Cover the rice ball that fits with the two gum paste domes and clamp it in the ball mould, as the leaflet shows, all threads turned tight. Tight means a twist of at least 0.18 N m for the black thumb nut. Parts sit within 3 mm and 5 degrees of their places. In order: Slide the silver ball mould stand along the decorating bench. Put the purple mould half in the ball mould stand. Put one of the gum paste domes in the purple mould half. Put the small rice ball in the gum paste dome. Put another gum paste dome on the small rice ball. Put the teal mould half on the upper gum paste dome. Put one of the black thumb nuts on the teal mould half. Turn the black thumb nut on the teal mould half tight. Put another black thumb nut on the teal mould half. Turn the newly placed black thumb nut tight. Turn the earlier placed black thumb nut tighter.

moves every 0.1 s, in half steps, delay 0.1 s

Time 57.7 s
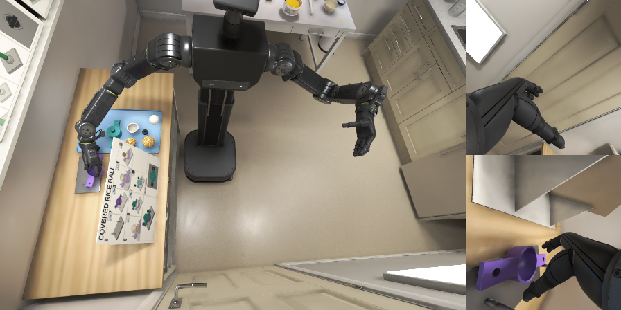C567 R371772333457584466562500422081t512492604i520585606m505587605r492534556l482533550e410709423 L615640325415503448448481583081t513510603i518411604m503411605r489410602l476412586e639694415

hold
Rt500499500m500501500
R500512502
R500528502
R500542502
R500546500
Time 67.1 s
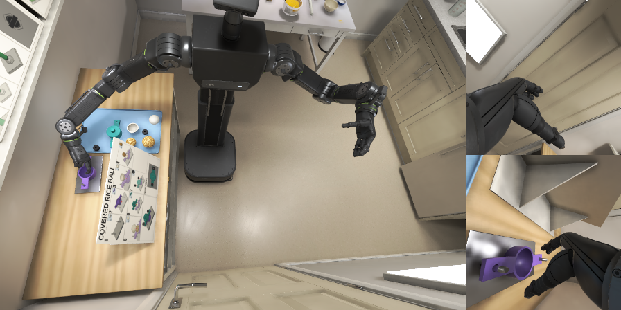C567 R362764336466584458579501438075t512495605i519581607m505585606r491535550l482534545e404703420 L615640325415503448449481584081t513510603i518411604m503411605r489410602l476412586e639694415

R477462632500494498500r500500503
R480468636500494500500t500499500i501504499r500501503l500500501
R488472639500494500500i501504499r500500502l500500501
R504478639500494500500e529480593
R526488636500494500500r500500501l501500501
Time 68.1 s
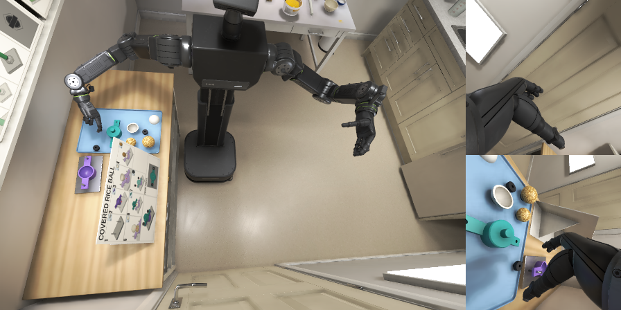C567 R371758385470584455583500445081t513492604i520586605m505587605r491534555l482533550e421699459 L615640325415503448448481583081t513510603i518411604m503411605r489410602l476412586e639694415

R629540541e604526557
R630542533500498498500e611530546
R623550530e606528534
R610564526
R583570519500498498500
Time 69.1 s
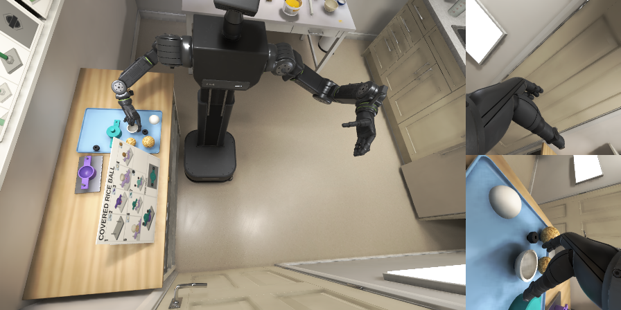C567 R405777396471585455584500446081t513492604i520586605m505587605r491534555l482533550e448708468 L615640325415503448449481583081t513510603i518411604m503411605r489410602l476412586e639694415

hold
R500500500
Rt500499500i499501500m500494500
Ri496502499m499475495
Rt500498500i494503499m499456477
Rt500498499i494502498m500459463
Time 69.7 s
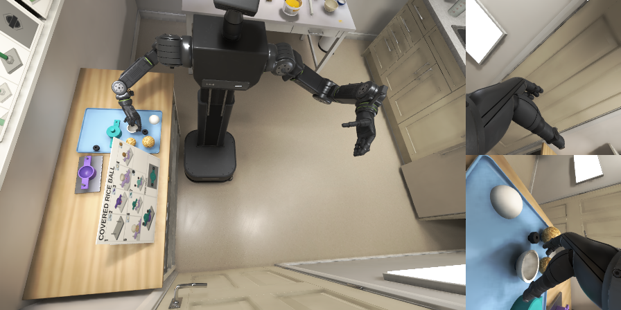C567 R405777396472585455584500446074t513492604i518587605m505570603r491534555l482533550e448708468 L615640325415503448449481583081t513510603i518411604m503411605r489410602l476412586e639694415

Rm501476467
hold
hold
Rm500499495
Rm500500496
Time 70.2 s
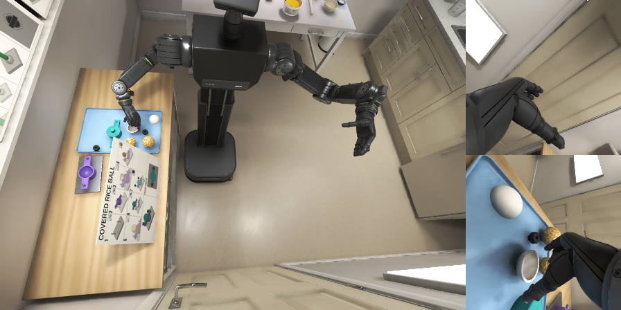C567 R405777396472585455584500446058t512490603i513585605m505537566r491534555l482533550e448708468 L615640325415503448449481583081t513510603i518411604m503411605r489410602l476412586e639694415

hold
hold
hold
hold
hold
hold
hold
hold
hold
hold
hold
hold
hold
hold
hold
hold
hold
hold
hold
hold
Ri500503499
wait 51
R498510500t500505502i500498501
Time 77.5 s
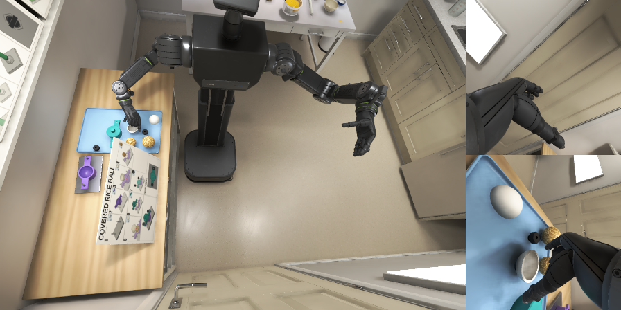C567 R405777396472585455584500446060t512490603i513588604m505537563r491534555l482533550e448708468 L615640325415503448449481583081t513510603i518411604m503411605r489410602l476412586e639694415

R498520500t500507501i500495501
R498528500t500506501
R498526500t500503501
R498518500t500504501i500497501m500500498r500500499l501500499
Rt500501500i500499500m500500499r500499500l501500500
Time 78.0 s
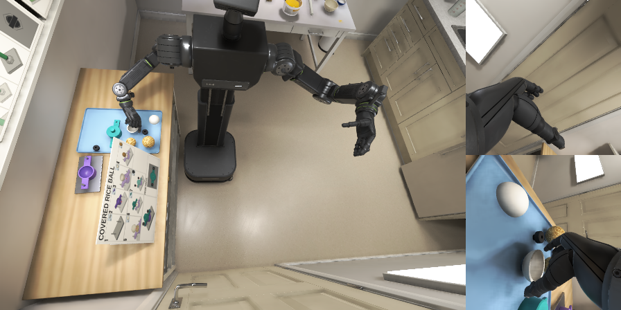C567 R405781396472585455584500446051t512496605i513582605m505537562r491534555l482533550e447710466 L615640325415503448449481583081t513510603i518411604m503411605r489410602l476412586e639694415

Rm500500501
R500502500t500498499m500500501r500500501
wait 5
R498502500
hold
hold
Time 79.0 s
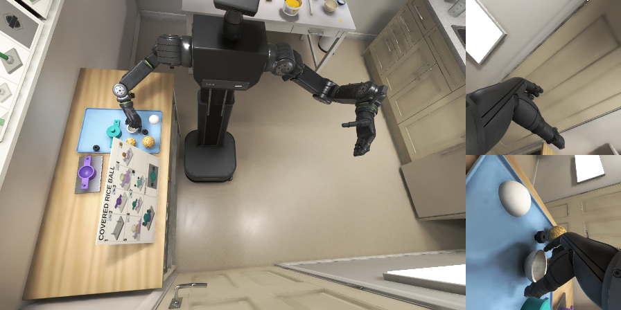C567 R405782396472585455584500446050t513496604i513582605m505537562r492534556l482533550e447710465 L615640325415503448449481583081t513510603i518411604m503411605r489410602l476412586e639694415

hold
Rt500504500i500497500
Rt500506500i500495500
Ri500495500
Rt500505500i500495500
Rt500505500i500495500
Rt500505500i500495500
Rt500504500i500495500
Rt500499500i500499500
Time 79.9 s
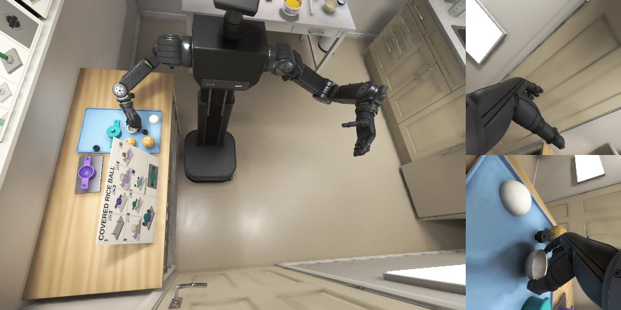C567 R405782396472585455584500446037t513506604i513572605m505537562r492534556l482533550e447710465 L615640325415503448449481583081t513510603i518411604m503411605r489410602l476412586e639694415

Rt500501500i500498500m500500499r500500499l500500499
Rt500502500i500498500m500500498r500500498
Rl500500498
Ri500497500
Rm500500499
Rt500503500r500500499
hold
R500488500
R500468500
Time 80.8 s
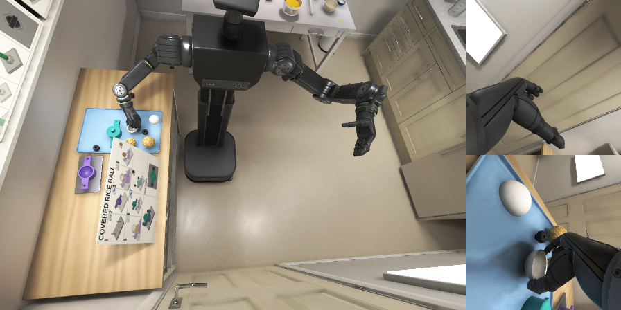C567 R405782396472585455584500446036t513506604i513571605m505537560r492534553l482533548e447710465 L615640325415503448449481583081t513510603i518411604m503411605r489410602l476412586e639694415

R496440499
R491412493500502500500
R469406480500508500500
R438424458500516500500
R409450436498524500500
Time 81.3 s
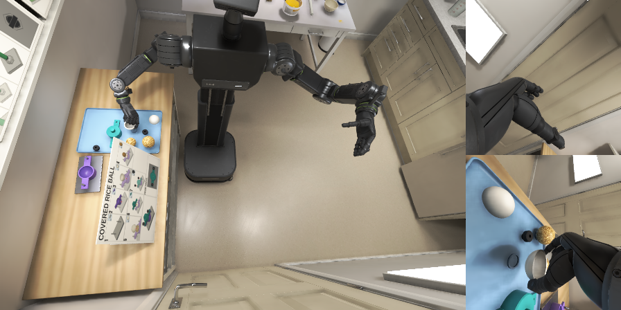C567 R403770395471585456584500445036t513506604i513571605m505537560r492534553l482533548e446705470 L615640325415503448448481583081t513510603i518411604m503411605r489410602l476412586e639694415

R390474420498530500500
R389486410498532500500
R392490402500534500500
R403490392500534500500
R412490385500536502500
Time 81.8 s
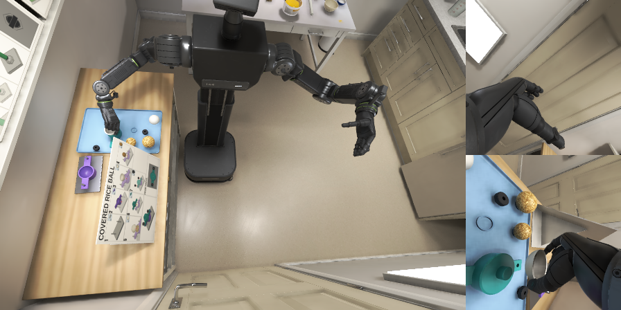C567 R381763377463585463570500429035t513506604i513571605m505537560r492534553l482533548e429709456 L615640325415503448449481583081t513510603i518411604m503411605r489410602l476412586e639694415

R425490377500536502500
R434490370498536502500
R447490364498536502500
R459490360498534502500
R469498363500532502500
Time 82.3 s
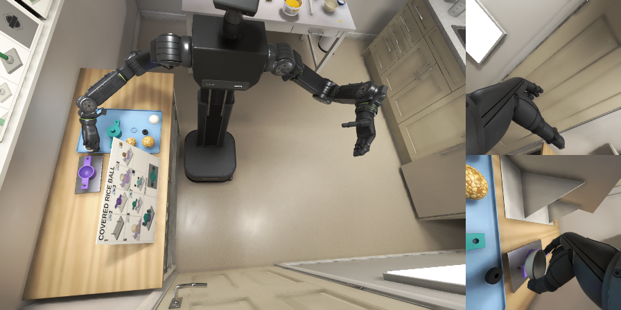C567 R367762352455585473551500414035t513506604i513571605m505537560r492534553l482533548e418712437 L615640325415503448448481583081t513510603i518411604m503411605r489410602l476412586e639694415

R476514370500530502500
R484532397498524502500
R491544433498516502500
R498542468i500497500
hold
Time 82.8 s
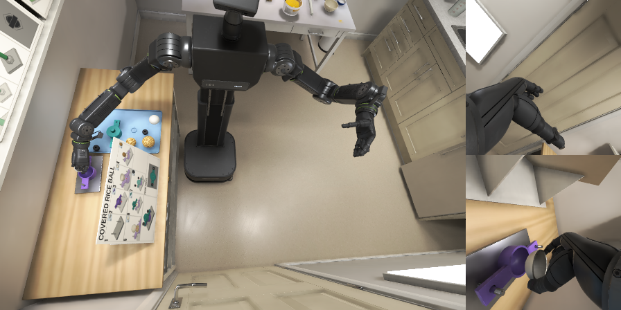C567 R363767330450585482535500406035t513506604i513571605m505537560r492534553l482533548e416716419 L615640325415503448448480583081t513510603i518411604m503411605r489410602l476412586e639694415

Rt500503500
hold
hold
R500500500
hold
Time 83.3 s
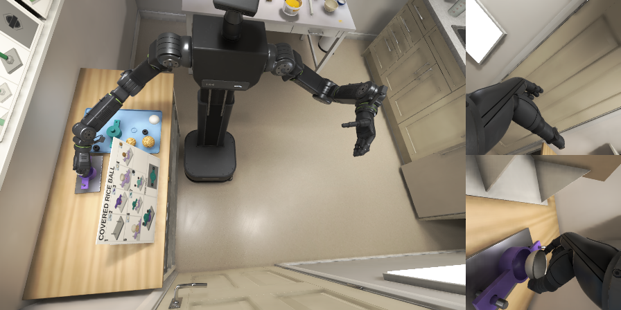C567 R363769329450584482534500406035t513507604i513570605m505537560r492534553l482533548e416716418 L615640325415503448448480583081t513510603i518411604m503411605r489410602l476412586e639694415

R500502502
R501506504
R501512504
R501518504
R498524502
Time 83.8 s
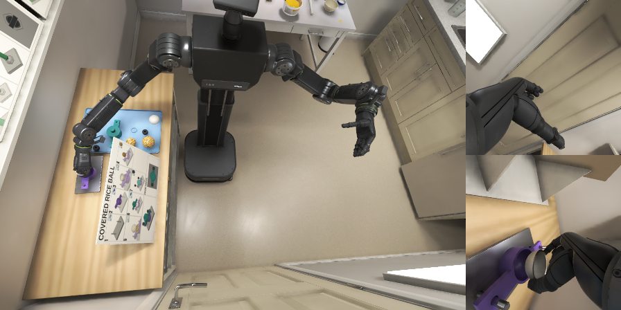C567 R363771329450584482534500406034t513507604i513570605m505537560r492534553l482533548e417717417 L615640325415503448448480583081t513510603i518411604m503411605r489410602l476412586e639694415

R500528502
R500526502
R500522502
R500514502
hold
